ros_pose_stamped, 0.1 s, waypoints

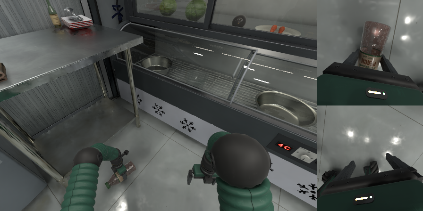R 400 -206 291, 0 0 -100, 0 -100 0, 110. L 534 262 40, -1 0 -100, -73 -68 0, 69. Base. Camera 116 2 1067, 74 1 -67, 2 -100 0
right_pose: {position: {x: 0.4000, y: -0.2061, z: 0.2912}, orientation: {x: 1.000, y: 0.000, z: -0.001, w: 0.000}}
right_gripper: {position: 0.1100}
left_pose: {position: {x: 0.5344, y: 0.2620, z: 0.0402}, orientation: {x: 0.916, y: -0.400, z: -0.003, w: 0.001}}
left_gripper: {position: 0.0689}
base: {forward: 0.0000, left: 0.0000, turn_left: 0.000}

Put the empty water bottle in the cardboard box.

right_pose: {position: {x: 0.4000, y: -0.2062, z: 0.2910}, orientation: {x: 1.000, y: 0.000, z: 0.000, w: 0.000}}
left_pose: {position: {x: 0.5345, y: 0.2621, z: 0.0494}, orientation: {x: 0.919, y: -0.395, z: 0.002, w: 0.001}}
left_gripper: {position: 0.0670}
base: {forward: 0.0001, left: 0.0003, turn_left: -0.001}
